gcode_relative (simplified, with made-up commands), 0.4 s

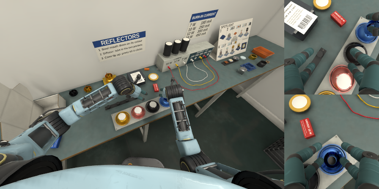R 544 -139 883, 55 -9 -83, -15 -99 0, 38, tips 19 -27 131, 19 27 131, -19 26 131, -19 -25 130. L 512 52 921, 45 -27 -85, -52 -86 0, 74, tips 19 45 131, 19 -45 131, -19 -45 131, -19 45 131. Base. Camera 123 6 1456, 58 4 -82, 7 -100 0

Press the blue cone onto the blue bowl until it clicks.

T1 G91 G1 X0.4 Y0.1 Z-7.4 A0.0 B0.0 C0.0 S39.1
T1 M100 (middle) 0.0 0.9 -0.3
T1 M100 (ring) 0.0 -1.2 0.0
T2 G91 G1 X-0.6 Y0.4 Z0.3 A0.0 B0.0 C0.0 S74.1
